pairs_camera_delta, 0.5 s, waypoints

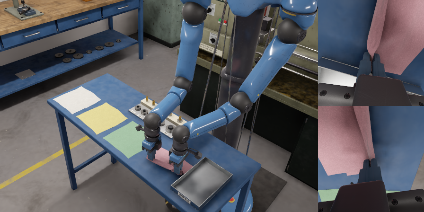R -36 247 1547, -3 80 59, -54 49 -68, 2. L 88 297 1480, -2 80 60, 54 -49 68, 7. Base. Camera 1141, 3 -80 -59

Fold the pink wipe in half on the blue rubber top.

R: position x=-14 y=+7 z=-9 rotation rx=+0.0 ry=+0.0 rz=+0.1 grip=-2 | L: position x=-13 y=+8 z=-7 rotation rx=+0.3 ry=-0.1 rz=-0.1 grip=-1 | base forward=+0 left=+0 turn_left=+0.0
